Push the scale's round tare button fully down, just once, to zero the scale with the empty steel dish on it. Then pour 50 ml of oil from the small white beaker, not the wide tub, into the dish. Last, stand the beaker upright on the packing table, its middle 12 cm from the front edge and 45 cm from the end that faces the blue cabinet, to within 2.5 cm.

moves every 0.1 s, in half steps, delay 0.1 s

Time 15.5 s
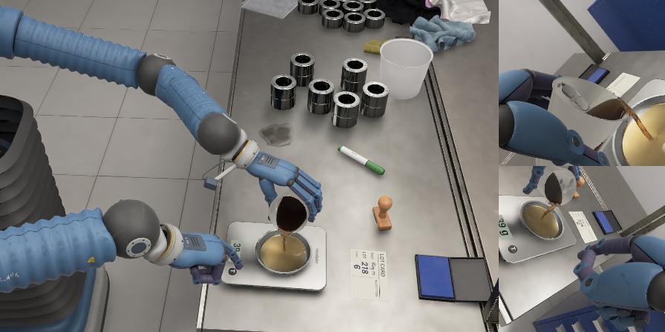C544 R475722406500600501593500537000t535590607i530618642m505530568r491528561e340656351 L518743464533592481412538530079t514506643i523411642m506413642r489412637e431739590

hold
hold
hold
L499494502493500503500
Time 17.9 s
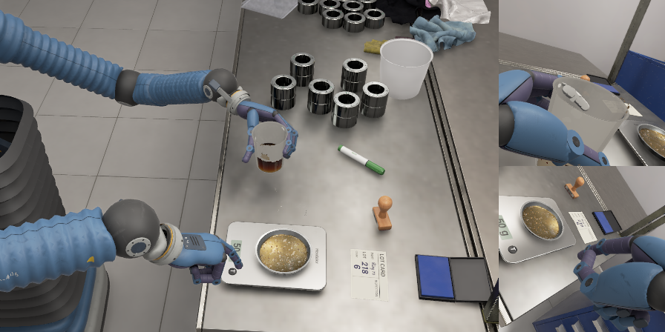C544 R475722406500600501593500537000t535590607i530618642m505530568r491528561e340656351 L505741510508538408402518499080t514507643i523411642m506413642r489412637e399783634

L496528512
L496522502
L498512503
L498508503
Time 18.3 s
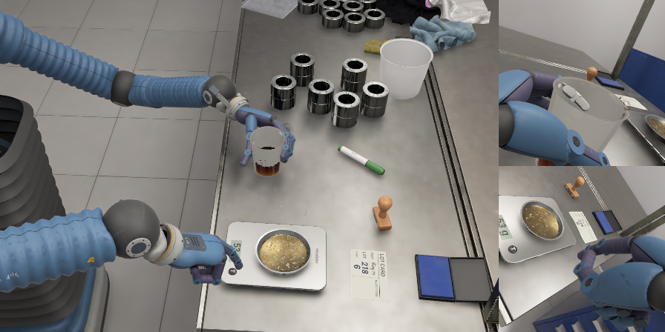C544 R475722406500600501593500537000t535590607i530618642m505530568r491528561e340657351 L504748514508537407402517499080t515507643i523411642m506413642r489412637e395786637

L499508502
hold
hold
hold
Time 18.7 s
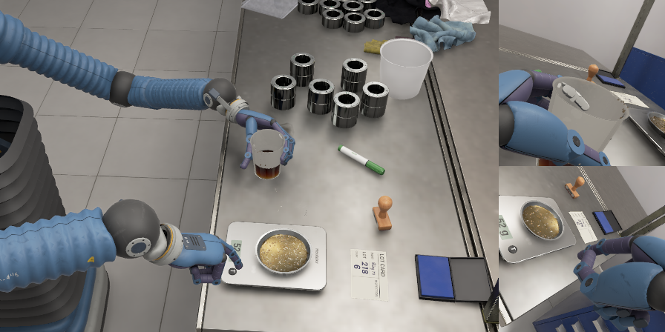C544 R475722406500600501593500537000t535590607i530618642m505530568r491528561e340657351 L504750514508537407402517499080t515507643i523411642m506413642r489412637e394787638

R498496503 L498498503t500493501i500505500m500503499r500502500
Lt500499500i500501500m500501500r500501500
L499498504t500501502i500499500m500499500r500499500
Lt500499502
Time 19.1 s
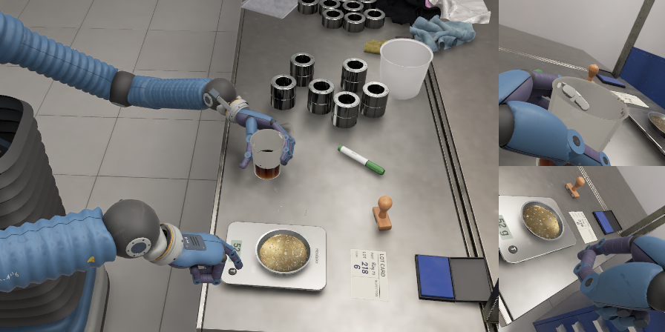C544 R475722406500600501593500537000t535590607i530618642m505530568r491528561e340656351 L504750514508537408402517499082t515509642i523411642m506412642r489411637e394787638

L499496504t499501499i500499500m500499500r500498500
L501496506t499503498m500498500
L500496510t500501499i500495500m500494500r500495500
L502494514t501505500i500491500m500489500r500490500
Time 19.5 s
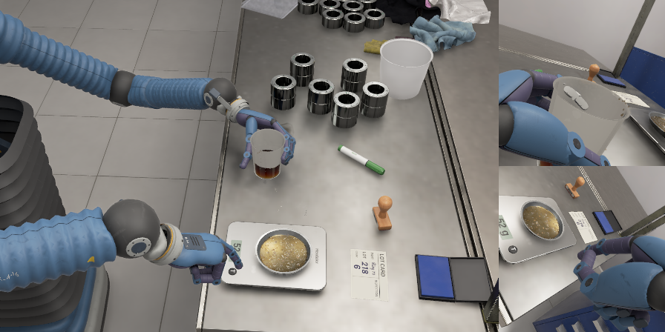C544 R475722406500600501593500537000t535590607i530618642m505530568r491528561e340656351 L505750515508537408402517499085t515510642i523409642m506411642r489410637e394787638

L504492525t500514497i500489500m500487500r500487500
L504488537t500516496i500488500m500488500r500487500
L500480549i500489500m500489500r500489500
L496470558i500492500m500492500r500492500
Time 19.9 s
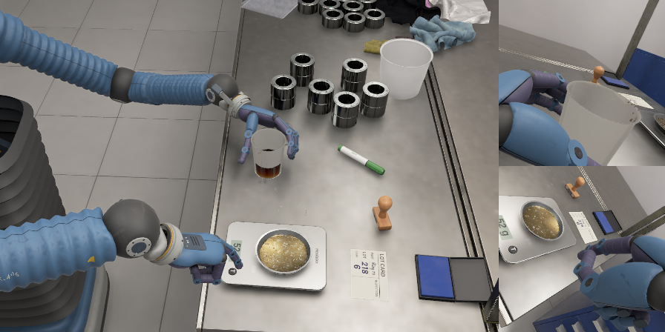C544 R475722406500600501593500537000t535590607i530618642m505530568r491528561e340656351 L506750520508537408402517499109t515521641i523397642m506397642r489396637e393785642

L491458569
L487448571
L487440564e498464552
L489442554e502464543
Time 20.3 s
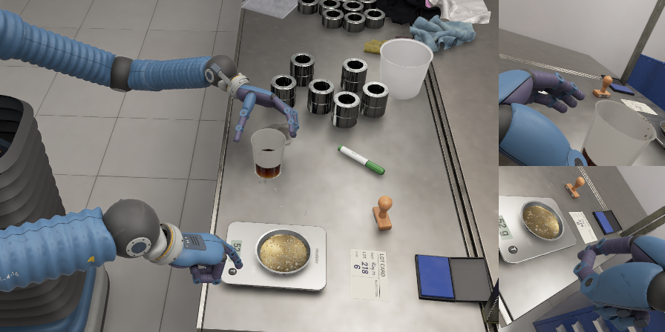C544 R475722406500600501593500537000t535590607i530618642m505530568r491528561e340657351 L505742533508537408402517499116t515527639i523390642m506389642r489389637e391781652

R497496500 L493456539e502476526
L494472523
L498484510
hold
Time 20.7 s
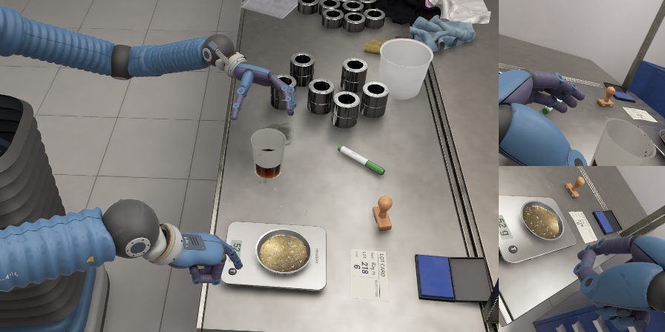C544 R475722406500600501593500537000t535590607i530618642m505530568r491528561e340656351 L503734541508537408402517499116t515527639i523390642m506389642r489389637e391776659

hold
hold
hold
hold
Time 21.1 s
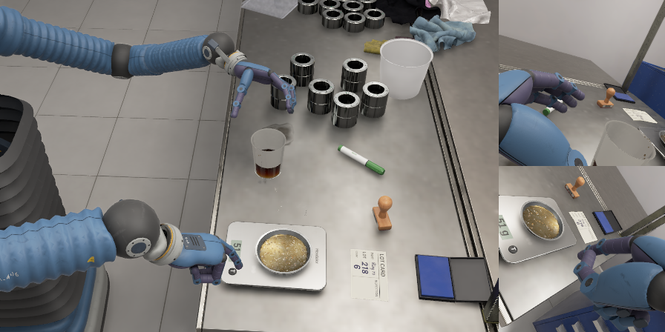C544 R475722406500600501593500537000t535590607i530618642m505530568r491528561e340656351 L503733541508537408402517499116t515527639i523390642m506389642r489389637e391775659

L498496503
hold
hold
L497496500
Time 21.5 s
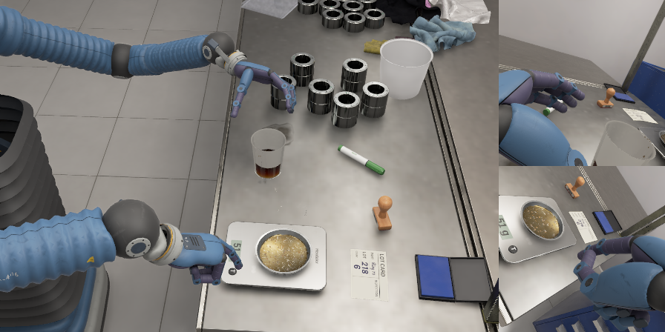C544 R475722406500600501593500537000t535590607i530618642m505530568r491528561e340657351 L503733542508537408402517499116t515527639i523390642m506389642r489389637e391775659

hold
hold
hold
hold
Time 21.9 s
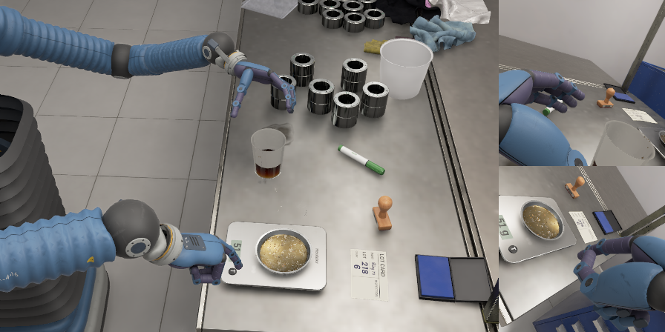C544 R475722406500600501593500537000t535590607i530618642m505530568r491528561e340657351 L503733542508537408402517499116t515527639i523390642m506389642r489389637e391775659

hold
hold
hold
hold
